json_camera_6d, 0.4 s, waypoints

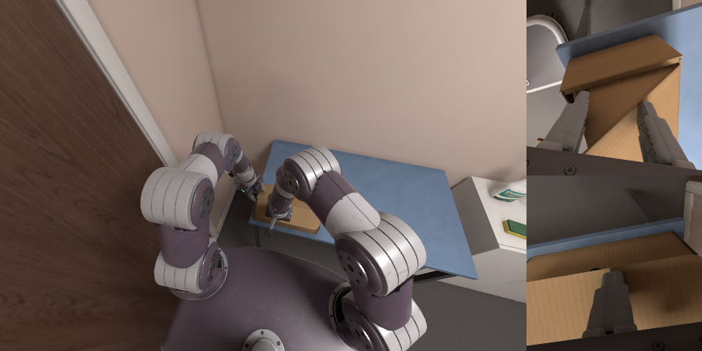R 64 175 841, 6 40 91, -97 -20 15, 0. L -25 85 918, 27 54 80, 62 -73 29, 54. Base. Camera 1764, 0 -57 -82
{"right": {"position": [0.064, 0.175, 0.841], "rotation": [-0.244, 0.894, -0.376, -0.968, -0.201, 0.150], "gripper": 0.000}, "left": {"position": [-0.025, 0.085, 0.918], "rotation": [-0.740, -0.414, 0.530, 0.618, -0.730, 0.293], "gripper": 0.054}, "base": [0.000, 0.000, 0.000]}

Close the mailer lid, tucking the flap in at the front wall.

{"right": {"position": [0.067, 0.174, 0.862], "rotation": [-0.244, 0.895, -0.374, -0.968, -0.201, 0.151], "gripper": 0.004}, "left": {"position": [-0.025, 0.085, 0.918], "rotation": [-0.740, -0.414, 0.530, 0.619, -0.729, 0.294], "gripper": 0.054}, "base": [0.000, 0.000, 0.000]}
